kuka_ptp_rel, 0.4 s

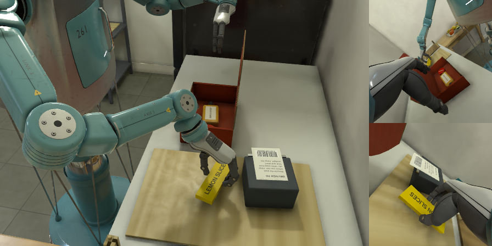R joints 57 41 -79 97 23 -72 82, 524 -219 62, 0 0 -100, 96 -28 0, 41, tips 16 16 124, 21 72 125, 4 72 126. L joints 40 39 -15 83 94 -96 -69, 465 257 197, 0 -24 -97, 0 97 -24, 96, tips 15 12 123, 21 -106 124, 4 -106 125. Torso joints 367. Base. Camera 548 -770 675, -15 76 -63, 98 19 -1

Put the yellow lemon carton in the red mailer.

R: PTP_REL {A1 2.63, A2 0.11, A3 -0.61, A4 13.68, A5 1.63, A6 -9.38, A7 0.21}
R: GRIP(25.9)
L: GRIP(95.5)
